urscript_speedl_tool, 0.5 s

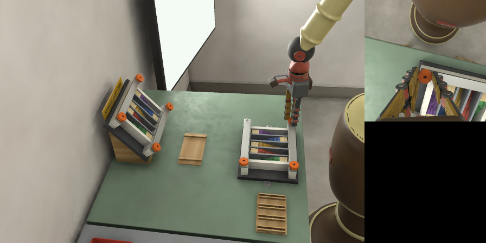R 315 939 1075, 0 100 -1, 10 -1 -100, 28. Base. Camera 1022, -6 65 76, 100 8 0

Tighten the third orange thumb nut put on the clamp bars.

speedl(in_tool([0.001, -0.001, -0.002, 0.00, 0.00, 0.25]), a=5)
rq_move(172)
set_base([0.000, 0.000, 0.000])
